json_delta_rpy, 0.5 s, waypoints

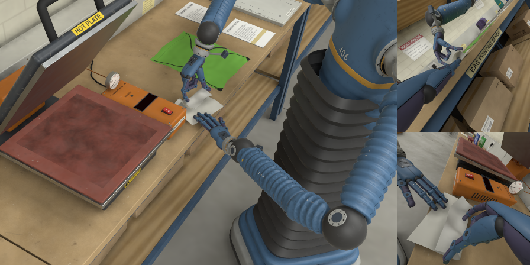R 501 -248 891, -22 19 -96, 93 33 -15, 57, tips 15 -9 141, 15 92 142, 6 34 80, -9 32 71. L 486 -54 792, 10 -42 -90, -21 88 -43, 32, tips 62 -120 84, 27 -162 110, 4 -173 116, -18 -164 111. Camera 1073 1243 2157, -27 -68 -68, -95 28 11

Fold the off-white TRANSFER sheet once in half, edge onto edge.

{"right": {"position": {"x": 14.4, "y": -2.8, "z": -2.2}, "rotation": {"roll": 0.2, "pitch": -0.3, "yaw": 7.4}, "thumb": {"thumb_x": 0.0, "thumb_y": 0.1, "thumb_z": 0.0}, "index": {"index_x": 0.0, "index_y": -0.6, "index_z": 0.1}, "middle": {"middle_x": 0.0, "middle_y": 0.0, "middle_z": 0.1}, "ring": {"ring_x": 0.0, "ring_y": 0.0, "ring_z": 0.1}}, "left": {"position": {"x": -1.2, "y": 0.7, "z": -5.2}, "rotation": {"roll": 2.0, "pitch": 0.4, "yaw": 0.0}, "grip": 0.15, "index": {"index_x": 0.0, "index_y": 0.5, "index_z": 0.7}, "middle": {"middle_x": 0.9, "middle_y": 11.4, "middle_z": 12.5}, "ring": {"ring_x": 0.0, "ring_y": 2.2, "ring_z": 2.0}}}
